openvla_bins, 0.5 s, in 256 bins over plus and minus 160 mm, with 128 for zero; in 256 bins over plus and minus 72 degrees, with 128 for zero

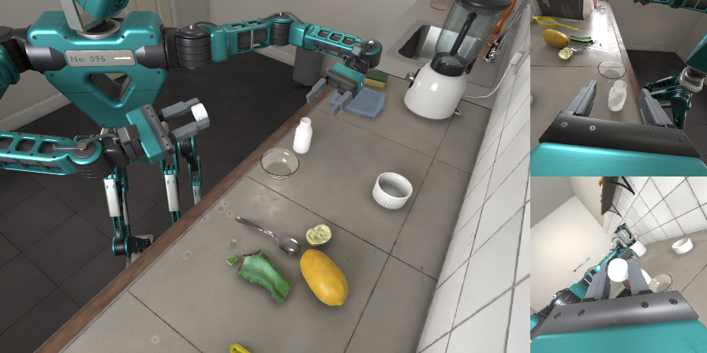R -132 -123 640, 85 -45 28, 49 87 -9, 33. L 157 -200 888, -68 71 -17, -69 -54 49, 75. Camera 638, 6 -68 -73

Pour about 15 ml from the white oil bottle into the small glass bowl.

128 128 128 128 128 128 81 129 128 139 127 123 129 203
